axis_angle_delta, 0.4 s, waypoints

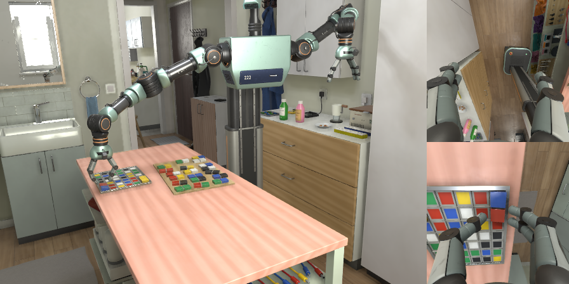R 259 -786 48, 1 -5 -100, 21 -98 5, 37, tips 0 -28 146, 12 26 146, -12 25 147. L 314 325 392, 0 0 -100, 0 -100 0, 126, tips 0 75 145, 12 -74 147, -12 -74 147. Base. Camera 1737 -761 564, -92 29 -26, 31 95 -4

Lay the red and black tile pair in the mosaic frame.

right position: 2.6 3.4 0.9; rotation: 0.01 0.06 1.00 32.0; gripper: 4.6; thumb: 0.0 -0.4 0.0; index: 0.0 0.4 0.0; middle: 0.0 0.5 0.0
left position: 0.0 0.0 0.0; rotation: -0.72 -0.68 -0.11 0.1
base: 0.0 0.0 0.0
